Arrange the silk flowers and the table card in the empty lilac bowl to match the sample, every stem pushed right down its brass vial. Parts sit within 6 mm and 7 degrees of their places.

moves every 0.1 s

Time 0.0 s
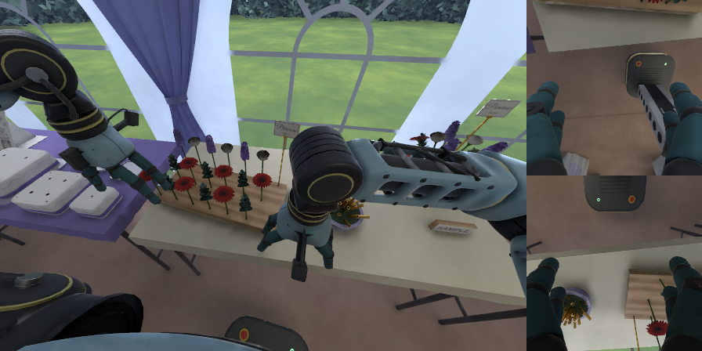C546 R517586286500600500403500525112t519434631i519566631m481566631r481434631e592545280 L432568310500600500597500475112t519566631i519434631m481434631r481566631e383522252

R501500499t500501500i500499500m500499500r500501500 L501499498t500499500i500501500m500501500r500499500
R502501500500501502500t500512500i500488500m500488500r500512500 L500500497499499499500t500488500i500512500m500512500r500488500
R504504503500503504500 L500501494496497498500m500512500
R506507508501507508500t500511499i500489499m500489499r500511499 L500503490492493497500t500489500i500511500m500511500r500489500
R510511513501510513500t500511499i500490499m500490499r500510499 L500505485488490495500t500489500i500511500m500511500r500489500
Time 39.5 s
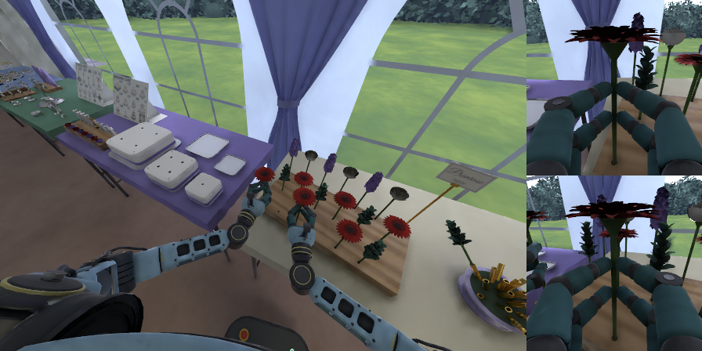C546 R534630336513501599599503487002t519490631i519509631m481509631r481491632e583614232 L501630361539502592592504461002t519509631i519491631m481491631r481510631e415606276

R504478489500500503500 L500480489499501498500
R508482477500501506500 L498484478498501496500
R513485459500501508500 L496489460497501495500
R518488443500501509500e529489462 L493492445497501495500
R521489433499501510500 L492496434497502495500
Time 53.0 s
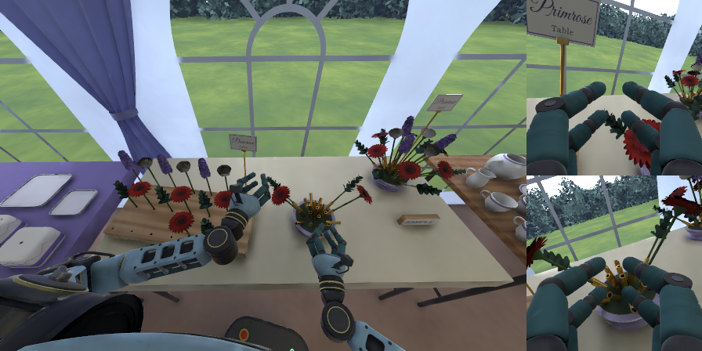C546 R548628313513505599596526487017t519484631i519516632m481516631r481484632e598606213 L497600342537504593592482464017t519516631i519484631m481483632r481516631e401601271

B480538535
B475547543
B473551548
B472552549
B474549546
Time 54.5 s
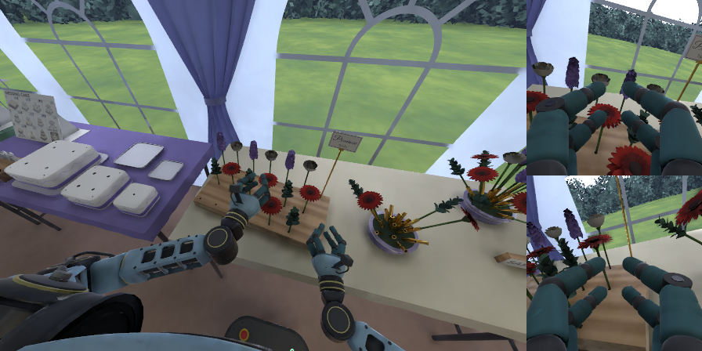C546 R549628313513504599596526487017t519484631i519516632m481516631r481484632e600606213 L497600342537503593591481464017t519516631i519484631m481483632r481516631e403601272

hold
R493505498500499498500 L495504501500500501500
R483512497500498496500 L487510503501501502500
R469524495501495492500 L475521508501501503500
R457534495501493489500 L468532512502502505500
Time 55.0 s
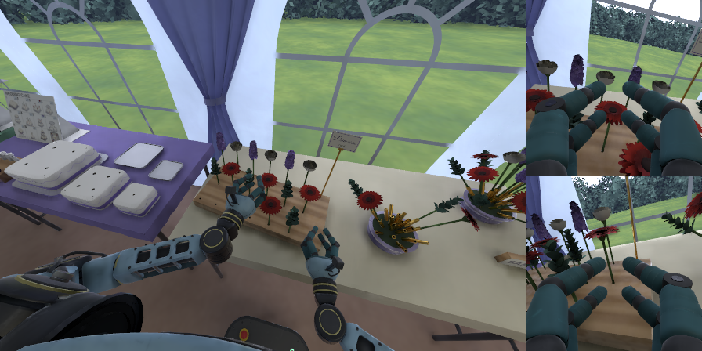C546 R543632312510503599597521489017t519484631i519516632m481516631r481484632e597608214 L493604344538503593592483463017t519516631i519484631m481483632r481516631e400598271

R451540498501492486500 L466542516502502506500
R452540502501492486500 L468548519503502507500
R461532505500493488500 L474553521503502507500
R472522506500495492500 L481555521503501507500
R484512504499497495500 L488557521503500507500
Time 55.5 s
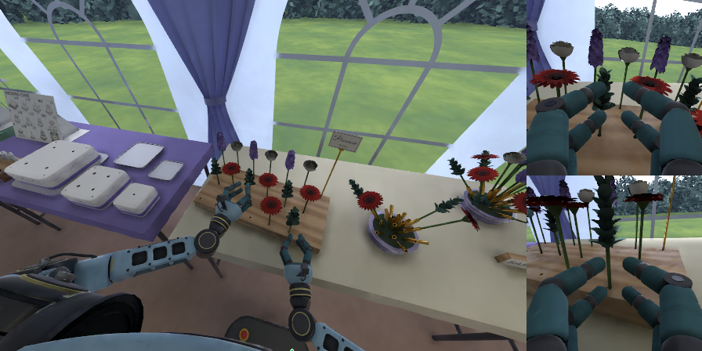C546 R527646314502501600600505498017t519484631i519516632m481516631r481484632e585615219 L482624352540503592592493461017t519516631i519484631m481483632r481516631e396595269

R493506502 L494557521503500507500
L498554520503500507500e525520508
R500500500500499500500 L501549518502500506500e526518510
L501538513e521513509
L501526508501500503500
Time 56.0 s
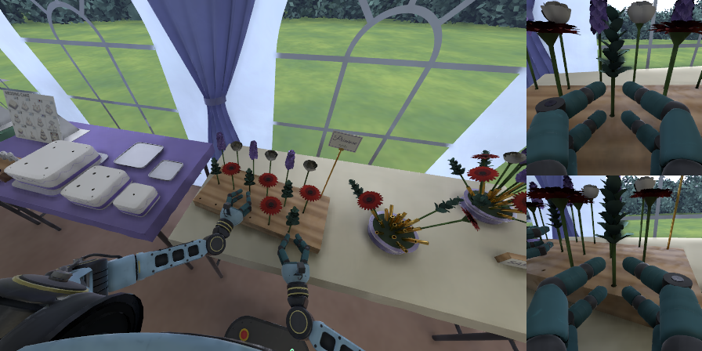C546 R526646314501502600600503499017t519484631i519516632m481516631r481484632e583615220 L481643360539502592592501461017t519516631i519484631m481483632r481516631e405603271

L501514504
hold
hold
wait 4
R501500499
R502500499 L501498499
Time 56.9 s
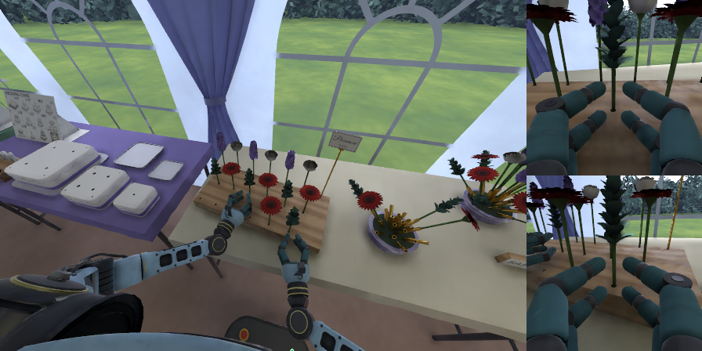C546 R526646314500502600600503499017t519484631i519516632m481516631r481484632e583615220 L482646361539502592592503461017t519516631i519484631m481483632r481516631e408604272

hold
hold
hold
hold
R500500504 L502500505500499500500
R499499510e498501510 L504500511
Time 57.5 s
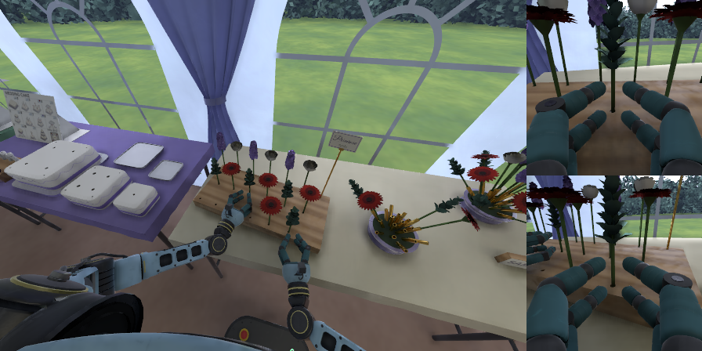C546 R526647315500502600600503499017t519484631i519516632m481516631r481484632e584615220 L482646361539502592592503461017t519516631i519484631m481483632r481516631e408604272

R499499517 L507501517
R499499521 L508501520
R499500522 L508501520
R500500519 L508500518499500500500
R500499515 L506500513
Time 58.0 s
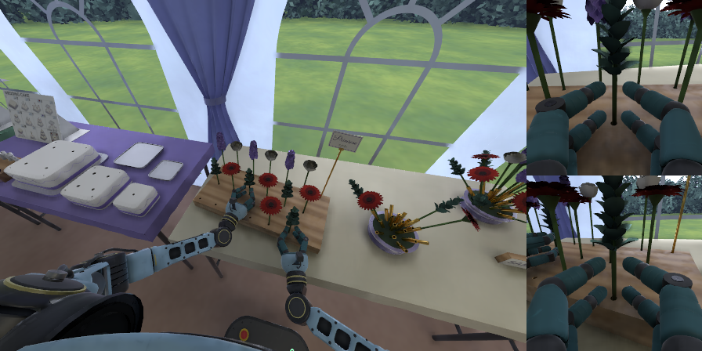C546 R526646322501501600600503499017t519484631i519516632m481516631r481484632e581616225 L484646368539502592592503461017t519516631i519483631m481483632r481516631e413606275

R500500510 L505499509
hold
hold
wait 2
R500499500
R500499501500501500500t500505500i500494499m500496500r500506499 L500500500501500500500t500494500i500506500m500506500r500494500
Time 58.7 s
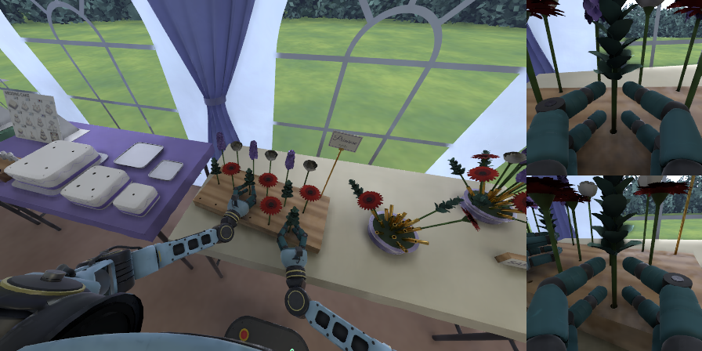C546 R526647325500502600600503499017t519484631i519516632m481516631r481484632e581616226 L486646371539503592592502461017t519516631i519484631m481483632r481516631e415606277

hold
Rt500505500i500494499m500496500 Lt500494500i500506500m500507500r500494500
Rt500505500i500495500m500496500r500505500 Lt500494500i500506500m500507500r500494500
Rt500505500i500496500m500496500r500504500 Lt500494500i500506500m500507500r500494500
Rt500505500i500501500m500496500r500504500 Lt500498498i500503498m500504498r500496498
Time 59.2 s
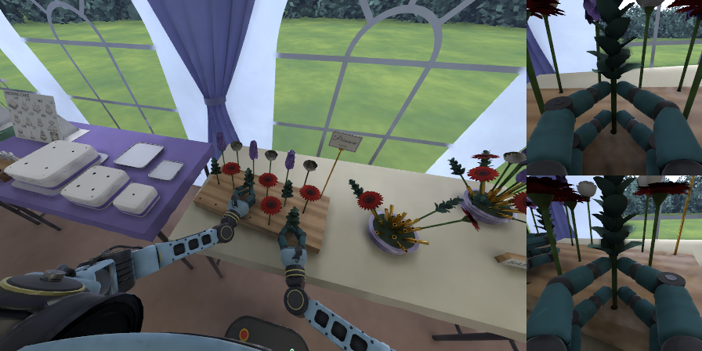C546 R526647326501502600600503499004t519490631i519510631m481511631r481490631e580616227 L486647371539502592592503461003t519509632i519490632m481490632r481510632e415606277

Rt500499500m500496500r500499500 Lt500497497i500506496m500507496r500494496
Rt500503498i500494497m500496498r500505498
Rt500504498i500493498m500495498 L501499499t500497499i500506498m500506497r500494498
Rm500496498 Li500505498r500495498
hold
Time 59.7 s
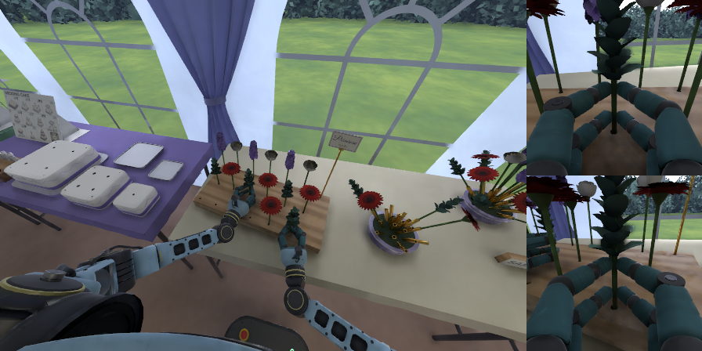C546 R526647326501502600600503499002t519491631i519510631m481510631r481491631e580616227 L486647371539502592592503461002t519509631i519490631m481491631r481509631e415606277

hold
R501495499 L500495499
R501491499 L501490499
R501483499 L501482499
R501476499 L501476499
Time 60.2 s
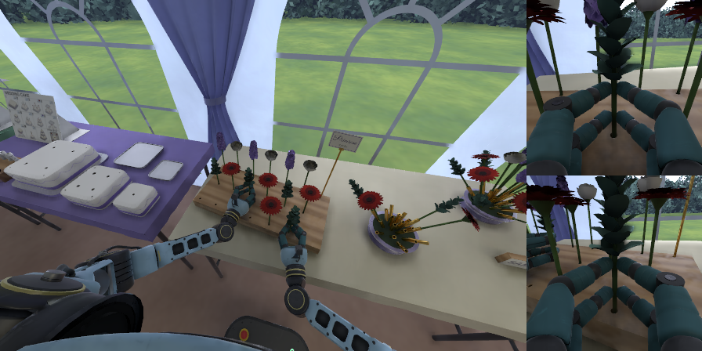C546 R526644326501502600600503499002t519492631i519510631m481510631r481491631e581616226 L486644371539502592592503461002t519509631i519491631m481491631r481509631e414606276

R501472499 L500472499
R501471499e509496499 L501471499e488492501
R500472499 L501472499
R501475499 L501474498
R508477497502502506500 L499477490499500500500
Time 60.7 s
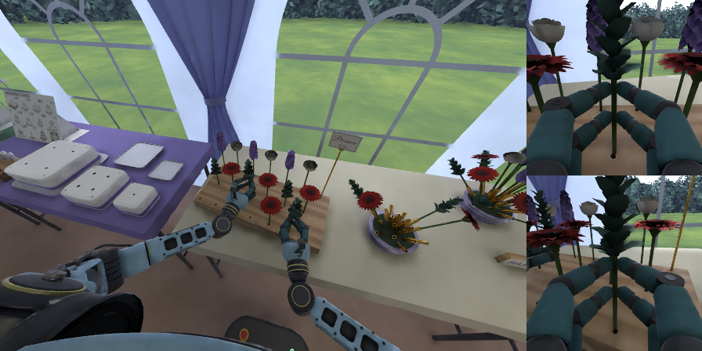C546 R526634326501502600600504499002t519492631i519510631m481510631r481491631e584615225 L486634371538503592592503461002t519509631i519490631m481491631r481509631e409603276

R517477494503503512500 L498480479497500499500
R530478490504505519500 L496482464496500498500
R540478487504506522500 L496483452496500498500
R546478486503507523500 L497485441497500498500
R546479486503506522500 L498486433497499498500
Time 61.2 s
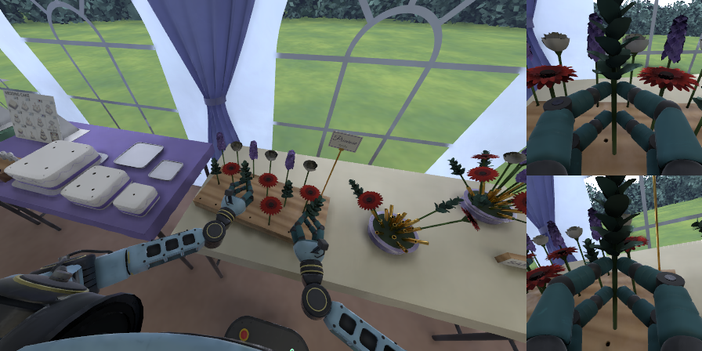C546 R537625322507499600596526493002t519492631i519510631m481510631r481491631e591612219 L485627358539506592592499461002t519509631i519490631m481491631r481509631e401599270

R537482488503505518500 L501488429497499498500e480489477
R527486491502504513500 L505489427497498497500
L510491427497498497500
R508495497501502504500 L514493428497497497500
L519494430
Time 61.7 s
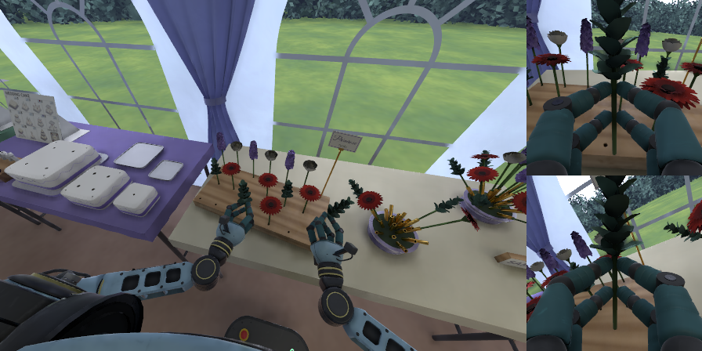C546 R548620319512499599590543490002t519492631i519510631m481510631r481491631e597608214 L486623332537510592593495463002t519509631i519490631m481491631r481509631e395597261

L521495435498497498500
L520496447499498498500
L515497461
L509498477
R499500500 L505499489500500499500
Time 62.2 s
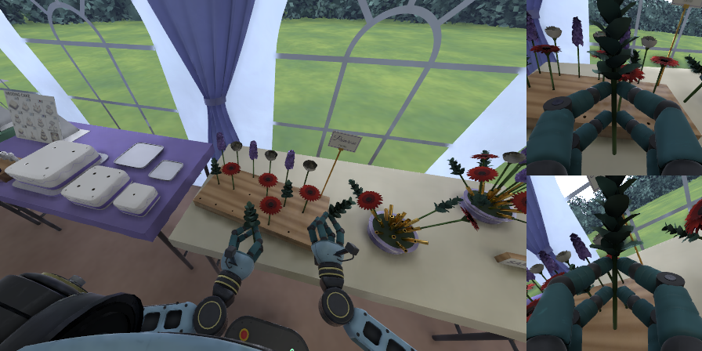C546 R548620319513499599589544489002t519492631i519510631m481510631r481491631e597608215 L493622310534511593594492466002t519509631i519490631m481491631r481509631e399603251

L502499496
hold
hold
hold
B501498497
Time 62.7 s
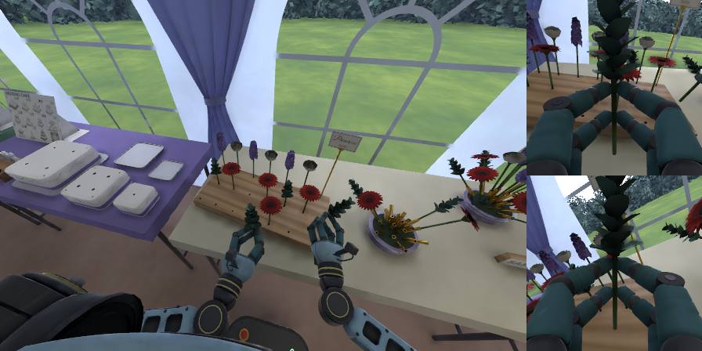C546 R548620320513499599589544489002t519492631i519510631m481510631r481491631e597608215 L494622309535511593594492466002t519509631i519490631m481491631r481509631e400603251

B505493487
Li500504499r500494498 B509485472
B514477457
B517470445
B520464436
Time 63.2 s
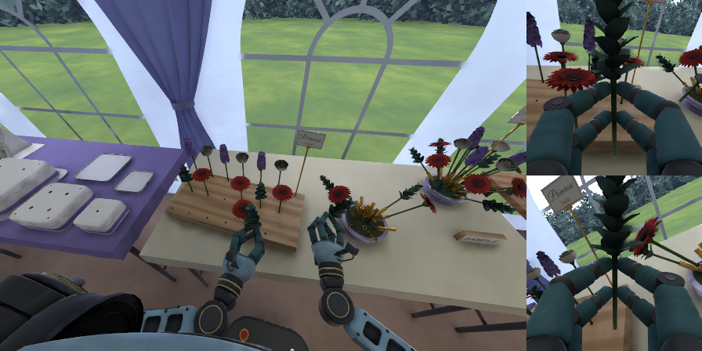C546 R549620319513499599589543489002t519492631i519510631m481510631r481491631e596608216 L494622309535511593594491466003t519509631i519490631m481491631r481509631e398603247

B522460430
B523459426
B522460426
B521461429
B519464436
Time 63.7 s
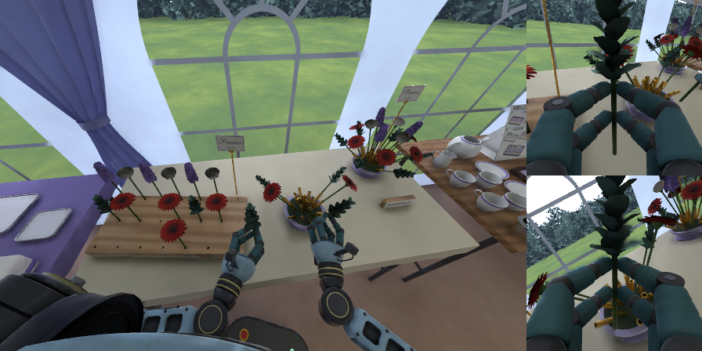C546 R548620319513499599589544489002t519492631i519510631m481510631r481491631e595608216 L494622309535511593594492466003t519509631i519490631m481491631r481509631e396603247

B517470445
B514477457
B510484471
B504492486
hold
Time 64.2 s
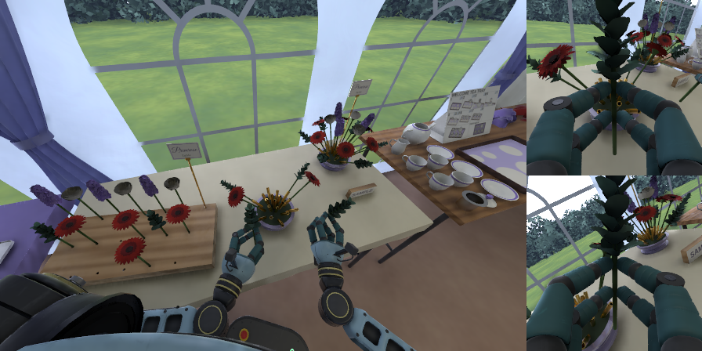C546 R547620319513499599589544489002t519492631i519510631m481510631r481491631e596608214 L493622309534511593594492466003t519509631i519490631m481491631r481509631e398603250

hold
Rt500503499i500493497
hold
hold
hold
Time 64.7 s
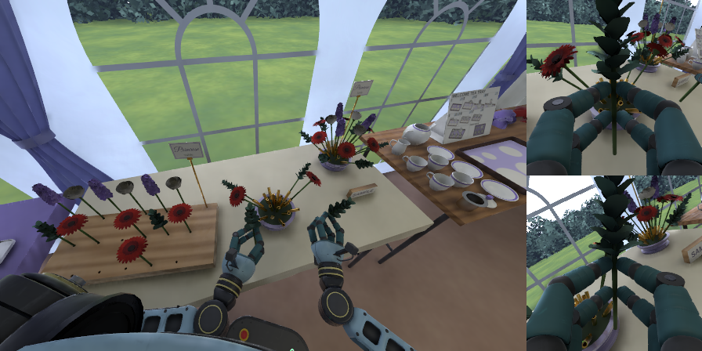C546 R548620319513499599589544489002t519491631i519509631m481510631r481491631e597608214 L494622309535511593594492466003t519509631i519490631m481491631r481509631e399603251

hold
hold
R501502504501501503500 L504498506499497501500
R503506510501502506500 L510496515498494502500
R506512519502503512500 L518492530495489504500
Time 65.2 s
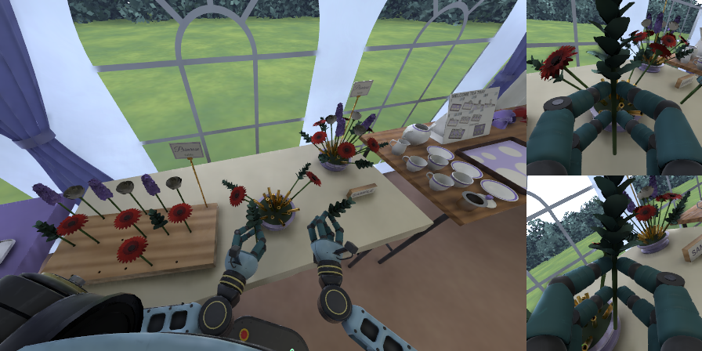C546 R548621321514498599588546489002t519491631i519509631m481510631r481491631e596609215 L495621311532512594595492469003t519509631i519490631m481491631r481509631e402605251

R508516526503504517500 L524488544493484506500
R509520532503504520500 L526485556491481507500
R510521535503505522500 L524483563490480508500e578530524
R510521535503505522500 L519483567489480507500e577520532
R509520533503505521500 L514484569488481507500e574510538
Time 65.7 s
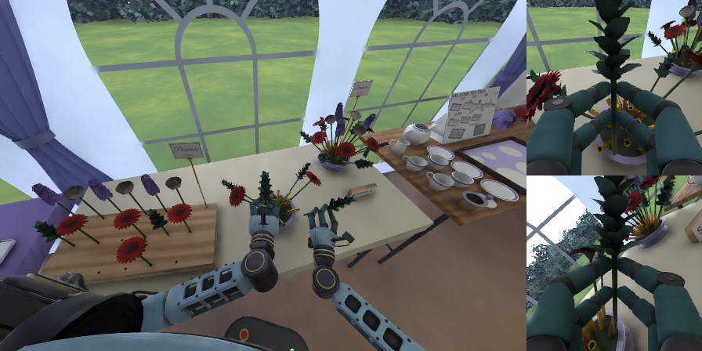C546 R552629334521498598571569486002t519491631i519509631m481510631r481491631e589613222 L503616335504525597600500496003t519509631i519490631m481491631r481509631e427617256

R507516527502504517500 L508487570487482506500e569501541
R505512519502503513500 L504491571486483505500e563493544
L500497571484484503500e557486545
L497503571482485501500e552479546
R500500501 L495511569480487498500e545474545
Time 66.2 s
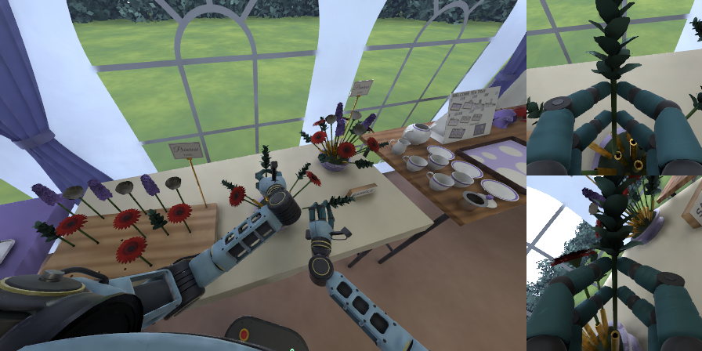C546 R554633340524500597560579486002t519491631i519509631m481510631r481491631e584614227 L504615364480544588598507519003t519509631i519490631m481491631r481509631e452615273

L494517567479489496500
L494524561478492493500
L494527555478494491500i500506498m500505498
L495529546480497490500e527467531
L496528537482498490500
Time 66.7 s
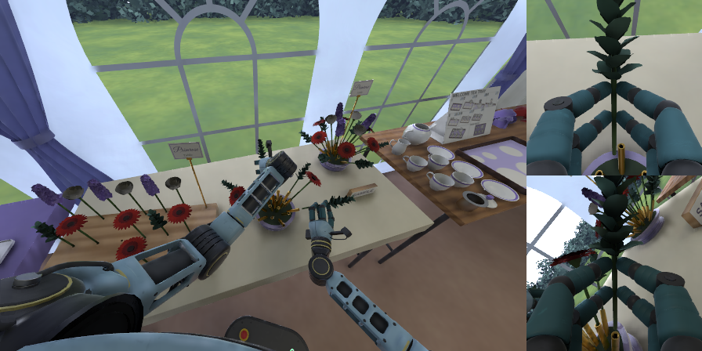C546 R554633340524500597560579485002t519491631i519509631m481510631r481491631e584614227 L502626386477569569596505527002t519509631i519490631m481491631r481509631e466602288

L498523526486500491500
L499517517489500493500
L499510509
L498505504497500497500
hold
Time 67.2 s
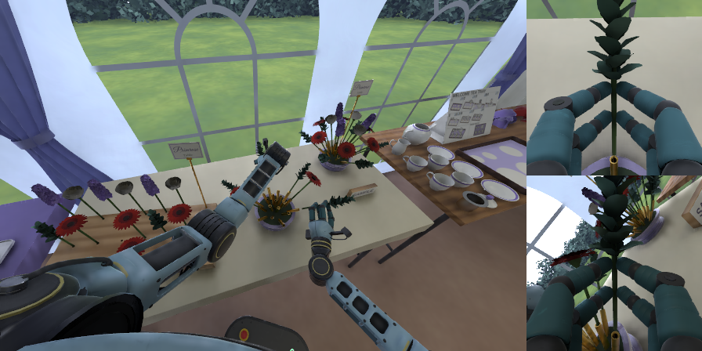C546 R554633340524500597560579485002t519491631i519509631m481510631r481491631e584614227 L502632392482578560596501527002t519509631i519490631m481491631r481509631e470595295

hold
hold
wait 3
R499499499 L498499499
hold
hold
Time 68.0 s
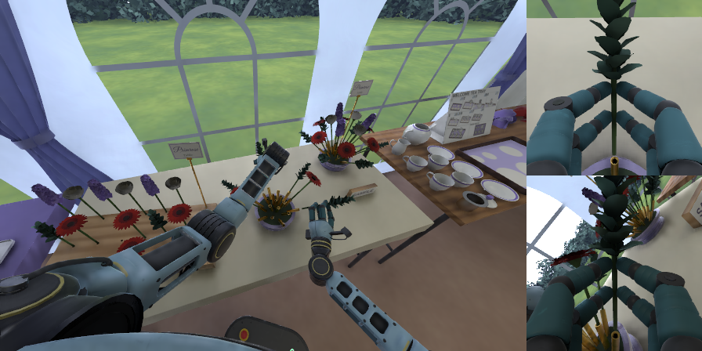C546 R554633340524500597560579486002t519491631i519509631m481510631r481491631e584614227 L501632392483578560596501527002t519509631i519490631m481491631r481509631e470595295

hold
R499500500
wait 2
R497501499i500494498m500495498 L500501496
R495503500 L501503494
R494504500 L502504493
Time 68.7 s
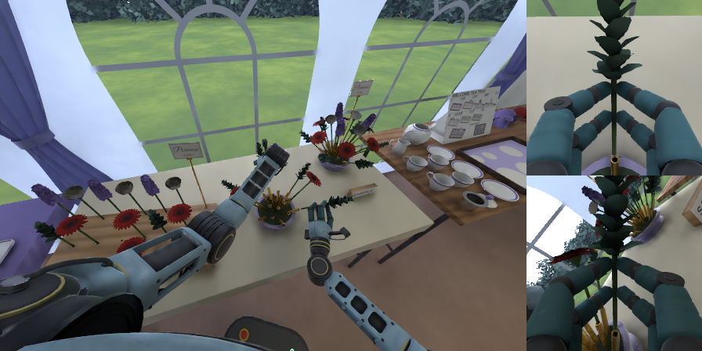C546 R553634341524500597560579486002t519491631i519510631m481510631r481491631e584615227 L502632391483578560596501527002t519509631i519490631m481491631r481509631e470595294

R493504500 L502504493
R494504500499500501500 L502504493
R494504501 L501504493
R494504501 L501504493
R493505501500500500500 L501504493
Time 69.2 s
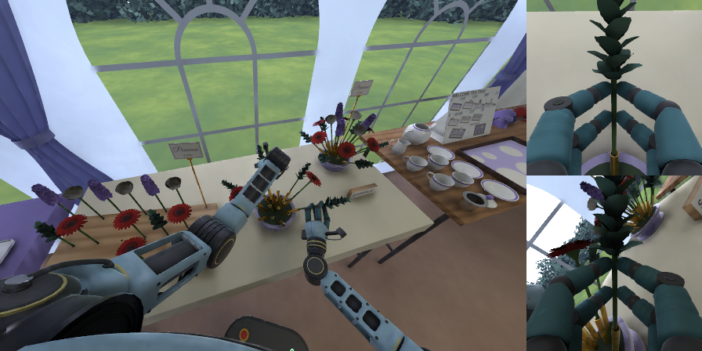C546 R551636341524500597559579485002t519491631i519510631m481510631r481491631e582615228 L503634389483578560596501527002t519509631i519490631m481491631r481509631e470597292

R491506501 L502506491
R489507501 L502507489
R487509501 L503509486
R486510502 L503510485
R486510502 L503511485
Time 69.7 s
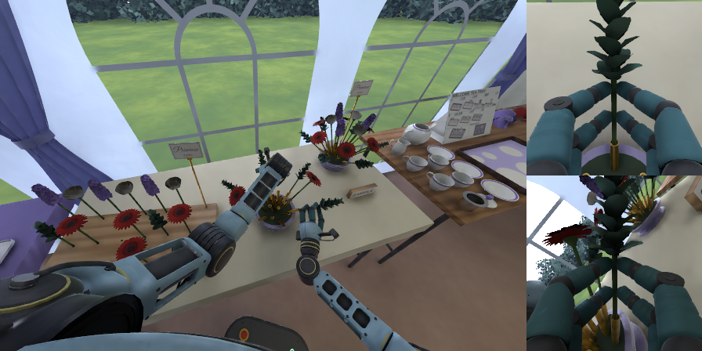C546 R547639342524500597559579485002t519491631i519510631m481510631r481491631e578616230 L504638385483578560596501526002t519509631i519490631m481491631r481509631e470600289

R486510503 L503510486
R487509502 L503509487
R489507502 L503508489
R493505501 L502505492
R496502500
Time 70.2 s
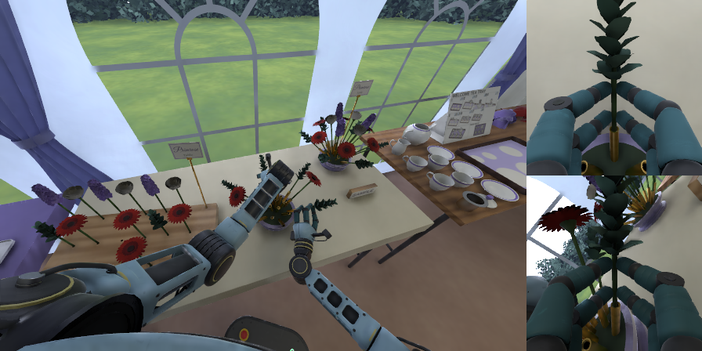C546 R543642343524500597559579485002t519491631i519510631m481510631r481491631e573617232 L505641381483578560596501527002t519509631i519490631m481491631r481509631e470603286

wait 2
R498501498t500502499i500495498m500496498r500503499 L499500497t500498499i500504498m500504498r500496498
R497501497t500501500i500498500m500499500r500501500 L500499497t500499500i500501500m500501500r500499500
R497500493t500499500i500501500m500501500r500499500 L500496495t500501500i500499500m500499500r500501500
R496500489t500497500i500503500m500504500r500497500e504500496 L501493492t500503500i500497500m500497500r500503500
R496499481499500497500t500495500i500505500m500505500r500495500 L502489489502501501500t500505500i500495500m500495500r500505500
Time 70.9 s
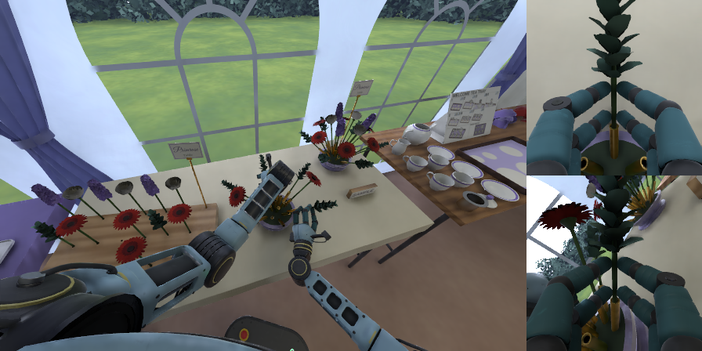C546 R542643342524500597559579485005t519490632i519511632m481511631r481490631e573617231 L505640380483578560596501527006t519510631i519489632m481489632r481511632e470603284

R497498474498501493500t500493500i500506500m500505500r500494500 L502486488505503503500t500506500i500494500m500494500r500506500
R501496468496502487500t500495500i500504500 L501487489510506505500i500496500
R506493464495503482500 L500491489514510506500
R512490461493504478500 L499492489517512507500m500500499e475519481
R517488459493504477500 L499492486519513507500
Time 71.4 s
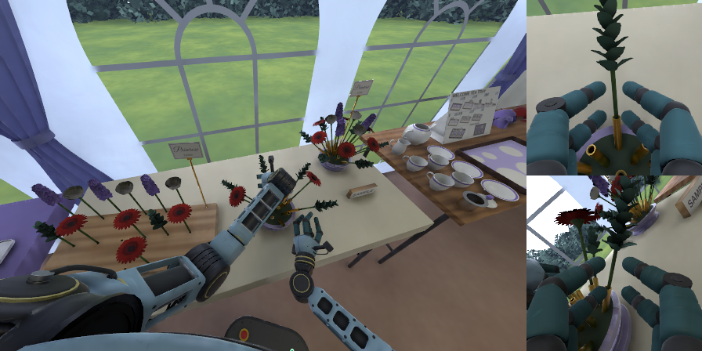C546 R543641330527502596571567479017t519483632i519516632m481516631r481484631e577617223 L506636376484568571598504518017t519516631i519484632m481484632r481516632e465609279

R520487458493504476500t499501500 L498490482520513507500
R522487458493504476500e525490472 L498488477520513506500
R521487459493504476500 L498484471521513504500
R519488461494504477500 L499480464521513502500
R515490468495503481500 L500475455522513500500
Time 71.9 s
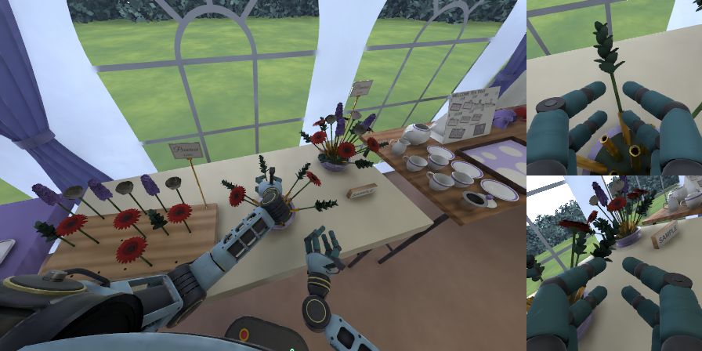C546 R551636314532502595587538470016t518484632i519516632m481516631r481484631e587613211 L505630368494545589600508502017t519516631i519483632m481484631r481516632e452616268

R511493476497503486500 L501470448521512497500
R506495486 L501466443520512495500
R503497493 L501464440518511493500e459502466
L499461440517512493500
L496460441515512492500
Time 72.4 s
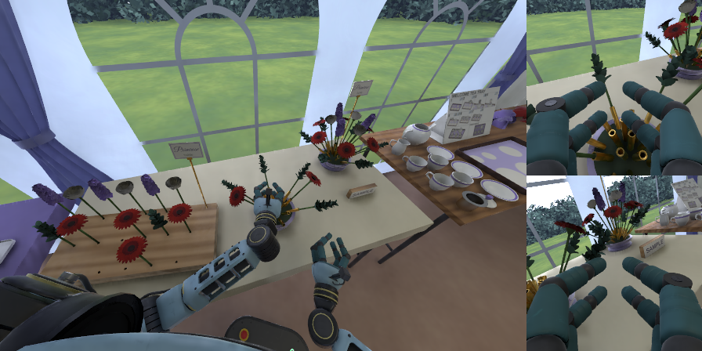C546 R554634308534501594590527467016t518484632i519516632m481516631r481484631e590611208 L506617346512521597599504487017t519516631i519483632m481484631r481516632e435619254

L490460445515514492500
L485461449514515493500
L484467460511513494500
L486476472508510496500
L491485485505506498500
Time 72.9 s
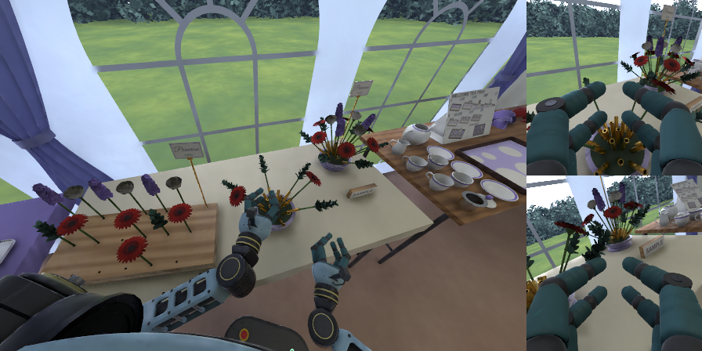C546 R554634308534501594590527467016t518484632i519516632m481516631r481484631e590611208 L502603328530503595595498470017t519516631i519483632m481484631r481516632e416614246

hold
hold
hold
hold
B500501501
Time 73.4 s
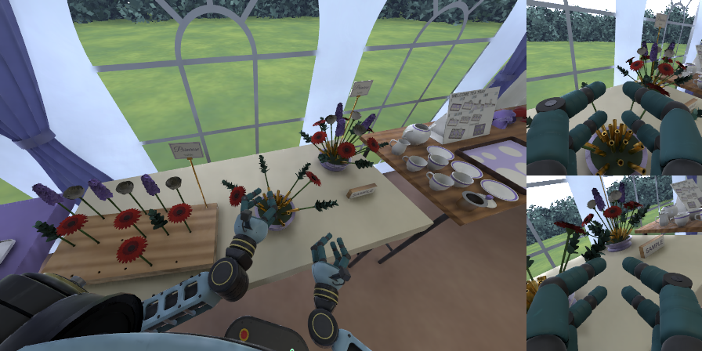C546 R554634308534501594590527467016t518484632i519516632m481516631r481484631e590611208 L501601326533501594594498467017t519516631i519483632m481484631r481516632e413612246

L500500499 B498506508
B495517520
B491529535
R494498499500500499500 B488540549
B485549560
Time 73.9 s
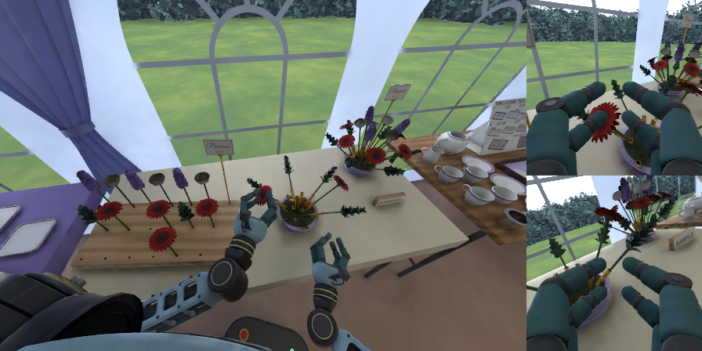C546 R553634308534501594590527467016t518484632i519516632m481516631r481484631e591611206 L500601326533501595595499467017t519516631i519483632m481484631r481516632e415612247

B482555567
B480559572
B479559574
B480558572
B482554567
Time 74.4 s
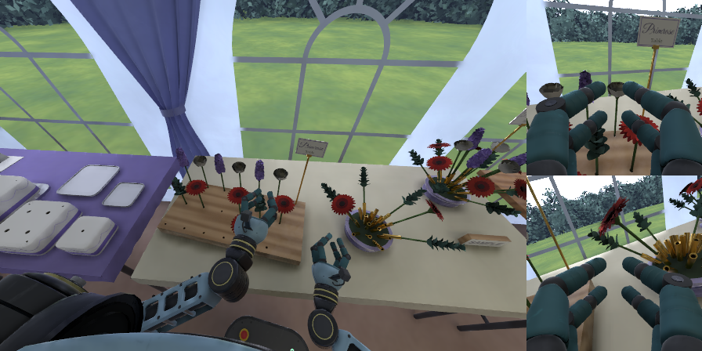C546 R554634308534501594591526467016t518484632i519516632m481516631r481484631e593611205 L501601326533501594594498467017t519516631i519483632m481484631r481516632e418612248

B485548559
B488539548
B491528535
B495516520
hold
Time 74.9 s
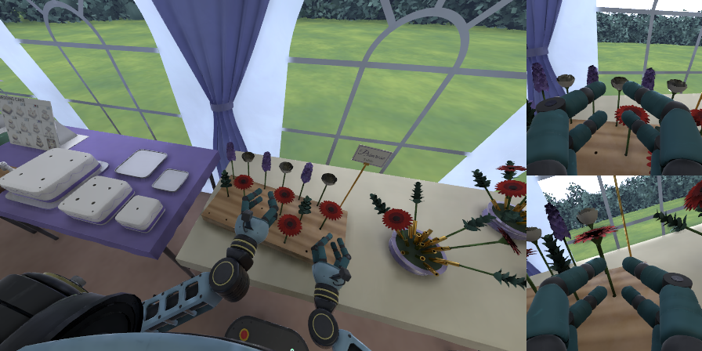C545 R555634308535501594591526466016t518484632i519516632m481516631r481484631e592611208 L502601326533500594594498467017t519516631i519483632m481484631r481516632e416612246

hold
hold
hold
hold
hold
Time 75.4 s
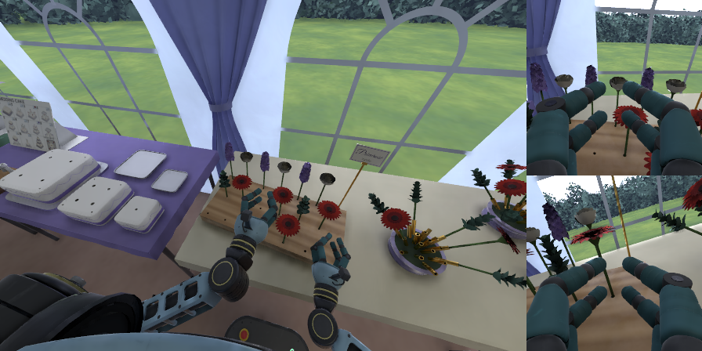C546 R554634308534501594590526467016t518484632i519516632m481516631r481484631e590611208 L501601326533501595595498467017t519516631i519483632m481484631r481516632e413612246

hold
hold
R499502503499500498500 L496507502
R498504507498501496500 L490516506501500500500
R495507513496501492500 L480531512502500501500
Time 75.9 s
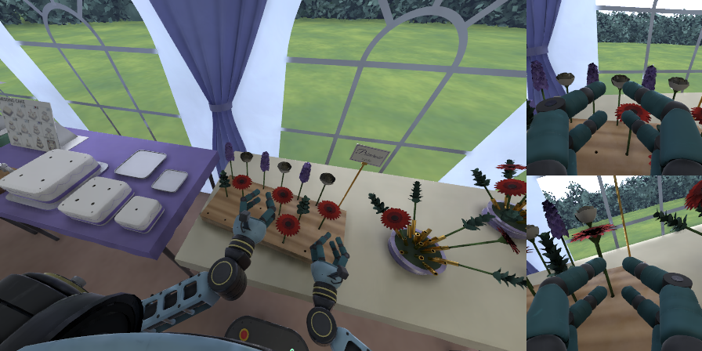C546 R554635309535501594591524466016t518484632i519516632m481516631r481484631e589612209 L500604327533500595594499467017t519516631i519483632m481484631r481516632e412612246

R494510518495502489500 L473543517
R492511522494502487500 L467552521502501502500
R492512523493502487500 L464556524
R494510519494502489500 L463556526500502502500
R496508513496501492500 L462555529499502502500
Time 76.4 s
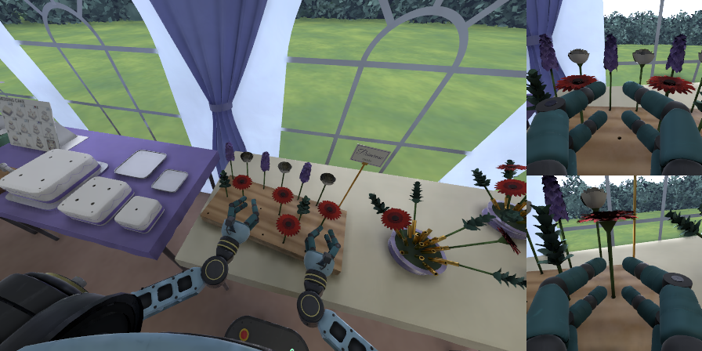C546 R552639317538502593592507462016t518484632i519516632m481516631r481484631e583615214 L489622335534498594594501466017t519516631i519483632m481484631r481516632e404606248

R498504507 L464550533498503502500
R499502503499500498500 L467545536497503502500
L474533533497503502500
L481523526
L489512516
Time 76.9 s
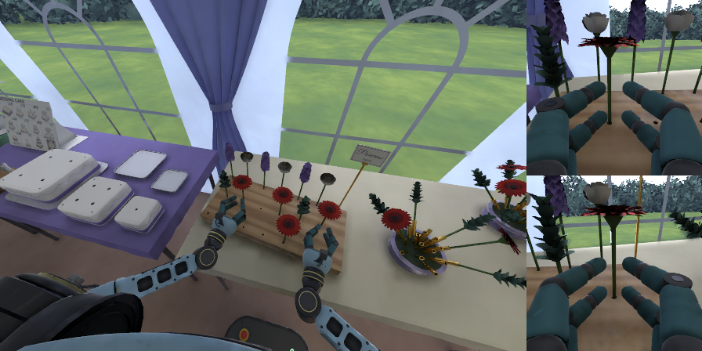C546 R551641319538503592592503462016t518484632i519516632m481516631r481484631e581616216 L476639349538502592592503462017t519516631i519483632m481484631r481516632e401604256

hold
L498501502
hold
R500499499
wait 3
L501499498
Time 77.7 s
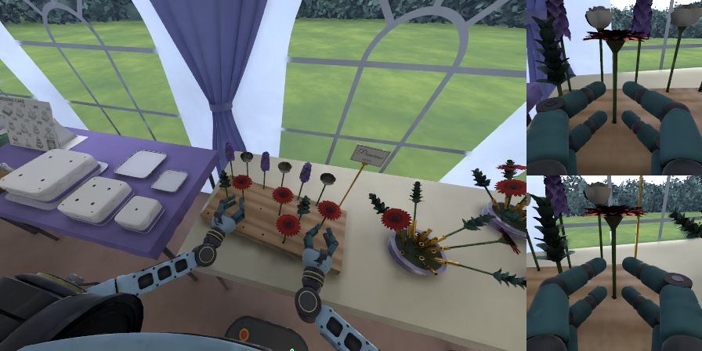C546 R551640319538503592592503462016t518484632i519516632m481516631r481484631e581616216 L475640350538502592592503462017t519516631i519483632m481484631r481516632e401604257

R501500498 L502499498
hold
hold
L501499499
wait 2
R502499505 L502499504
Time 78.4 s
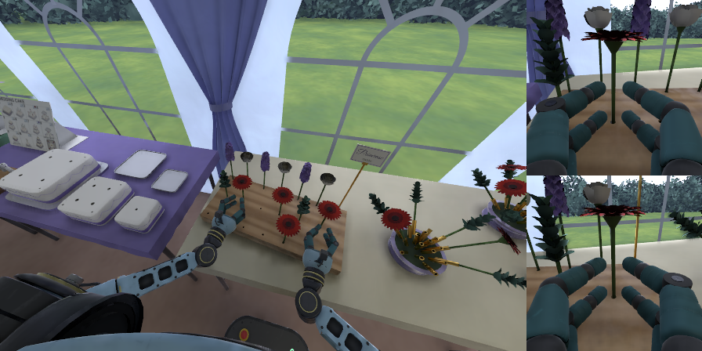C546 R551640319538503592592503462016t518484632i519516632m481516631r481484631e581616216 L476640350538502592592503462017t519516631i519483632m481484631r481516632e402604257

R504499511 L504499510
R507500517 L507500517e508504512
R508500520 L508501520
R508500520 L509500520
R508500518 L508500518
